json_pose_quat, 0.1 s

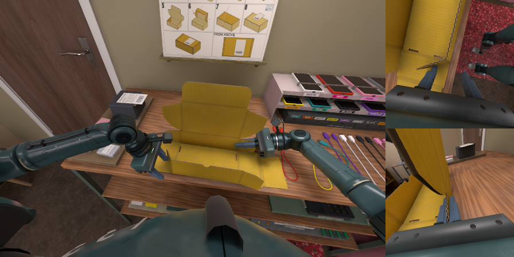R 517 -111 46, 1 96 -28, 100 0 0, 3. L 371 154 52, 10 -32 -94, -99 -1 -10, 57. Base. Head 8 45. Camera 110 12 519, 70 10 -71, 14 -99 0
{"right": {"position": [0.517, -0.111, 0.046], "rotation": [0.422, -0.566, -0.565, -0.426], "gripper": 0.003}, "left": {"position": [0.371, 0.154, 0.052], "rotation": [0.077, 0.693, -0.701, 0.150], "gripper": 0.057}, "base": [0.000, 0.000, 0.000], "head": [0.141, 0.786]}

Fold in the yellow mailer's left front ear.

{"right": {"position": [0.516, -0.110, 0.044], "rotation": [0.421, -0.566, -0.570, -0.422], "gripper": 0.000}, "left": {"position": [0.380, 0.130, 0.053], "rotation": [0.055, 0.695, -0.705, 0.134], "gripper": 0.050}, "head": [0.143, 0.786]}
